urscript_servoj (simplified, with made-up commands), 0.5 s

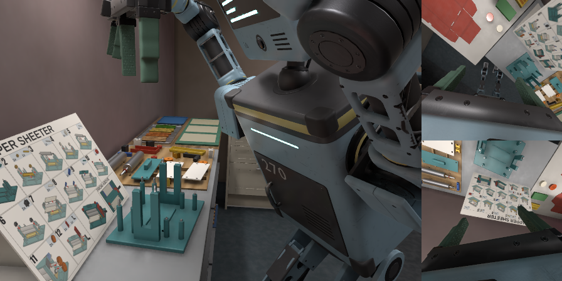R joints 14 146 44 86 134 -96 33, 465 -291 473, 21 -6 -98, 4 100 -6, 110. L joints 158 15 -89 65 -59 115 -123, 495 95 449, 0 0 -100, 0 -100 0, 110. Torso joints 376. Base. Camera 593 519 471, -44 -86 -27, -90 44 3
right: servoj([0.2372, 2.5403, 0.7753, 1.4943, 2.3332, -1.6765, 0.5839])
right: rq_move(0)
left: servoj([2.7586, 0.2632, -1.5489, 1.1286, -1.0253, 2.0065, -2.1449])
left: rq_move(0)
set_torso([0.376])
set_base([0.000, 0.000, 0.0000])

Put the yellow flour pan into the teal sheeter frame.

right: servoj([0.2597, 2.5147, 0.7090, 1.5680, 2.0920, -1.4153, 0.5757])
left: servoj([2.7576, 0.2641, -1.5492, 1.1302, -1.0254, 2.0056, -2.1445])
